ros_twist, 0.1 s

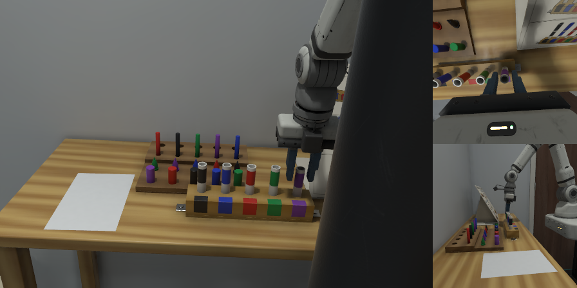R 479 10 89, 11 -1 -99, -6 -100 0, 30. Base. Camera -177 219 463, 90 -6 -43, -4 -100 4

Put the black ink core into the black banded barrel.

twist: {linear: {x: 0.040, y: 0.055, z: 0.109}, angular: {x: 0.00, y: 0.00, z: 0.00}}
gripper: {position: 0.025}
cmd_vel: {linear: {x: 0.000, y: 0.000}, angular: {z: 0.00}}
